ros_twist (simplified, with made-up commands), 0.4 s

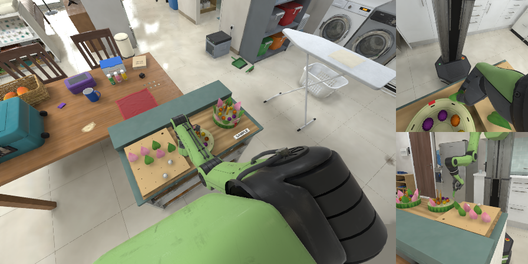R 427 -167 145, 6 -43 -90, -67 65 -35, 0, tips 15 37 124, 16 53 126, 7 45 62, -10 42 56. Base. Head -28 58. Camera 112 -33 897, 47 -25 -85, -47 -88 0

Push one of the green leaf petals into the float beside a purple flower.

twist: {linear: {x: -0.002, y: 0.003, z: -0.009}, angular: {x: -0.01, y: -0.04, z: -0.06}}
gripper: {position: 0.000}
thumb: {thumb_x: 0.000, thumb_y: 0.000, thumb_z: 0.000}
index: {index_x: 0.000, index_y: 0.000, index_z: 0.000}
middle: {middle_x: 0.000, middle_y: 0.000, middle_z: 0.000}
ring: {ring_x: 0.000, ring_y: 0.000, ring_z: 0.000}
cmd_vel: {linear: {x: 0.000, y: 0.000}, angular: {z: 0.000}}
head: {pan: 0.00, tilt: 0.00}
